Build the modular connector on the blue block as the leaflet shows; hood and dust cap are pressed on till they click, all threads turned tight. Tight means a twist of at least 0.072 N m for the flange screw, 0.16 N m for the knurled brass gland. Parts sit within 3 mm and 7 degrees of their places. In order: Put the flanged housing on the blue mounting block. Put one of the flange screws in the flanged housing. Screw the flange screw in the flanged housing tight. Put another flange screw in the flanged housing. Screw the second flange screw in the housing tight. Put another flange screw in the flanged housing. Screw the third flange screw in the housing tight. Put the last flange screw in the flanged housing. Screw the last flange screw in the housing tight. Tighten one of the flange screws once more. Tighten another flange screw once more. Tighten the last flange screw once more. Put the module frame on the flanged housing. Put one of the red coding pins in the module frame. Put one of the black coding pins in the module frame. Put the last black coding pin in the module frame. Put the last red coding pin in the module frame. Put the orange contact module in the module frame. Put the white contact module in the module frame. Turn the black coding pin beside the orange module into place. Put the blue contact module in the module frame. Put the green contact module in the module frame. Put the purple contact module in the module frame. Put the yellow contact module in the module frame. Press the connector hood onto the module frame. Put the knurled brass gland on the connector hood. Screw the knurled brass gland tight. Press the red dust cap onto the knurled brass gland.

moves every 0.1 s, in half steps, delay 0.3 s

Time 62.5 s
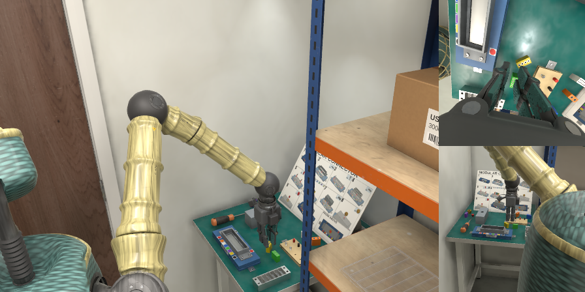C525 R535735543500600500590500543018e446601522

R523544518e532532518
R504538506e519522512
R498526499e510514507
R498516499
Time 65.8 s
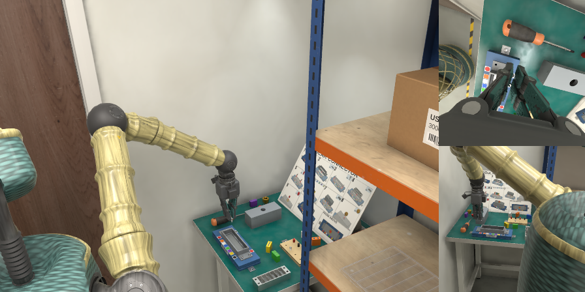C525 R495732576501600500590499543008e412606520

R498516499e504508506
R501504498e501502503
Re502500501
hold
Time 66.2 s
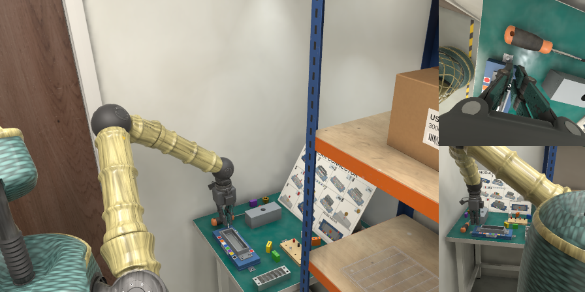C525 R493739577500600500590500543008e414608522

hold
hold
hold
R500502500
R498508499
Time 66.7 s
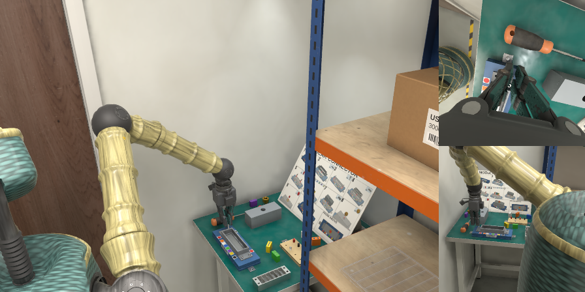C525 R493739577500600500590500543008e414608522

R498510499
R500510500502498501500
R500510500
R500510500500500500500
R500512500
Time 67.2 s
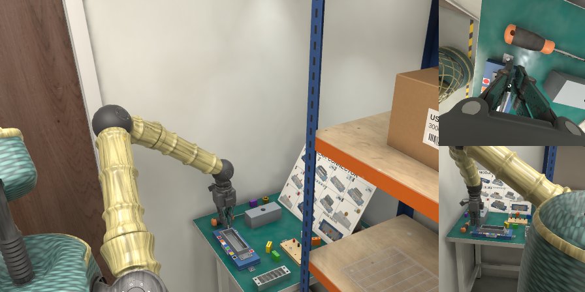C525 R493740576500600500590500543008e414609522

R498516499
R500500500500500500500
hold
R500500500
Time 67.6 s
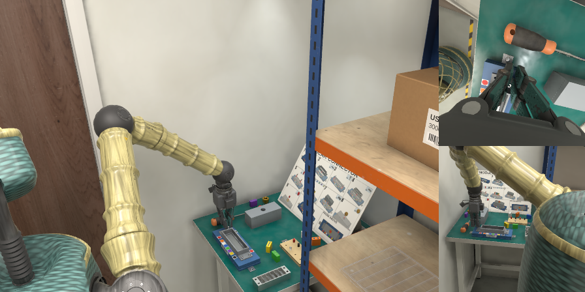C525 R493742576500600500590500543008e415610523

hold
hold
hold
R500502500502500501500
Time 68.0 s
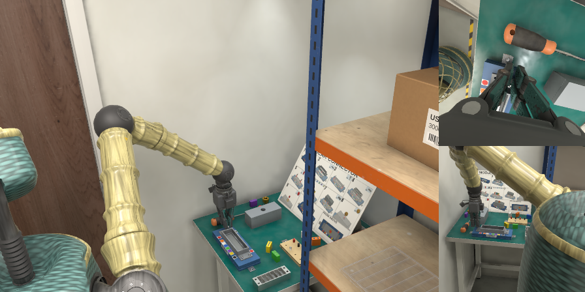C525 R493742577500600500590500543008e415609523

R502504501
hold
R500504504
R498504504
R497504503
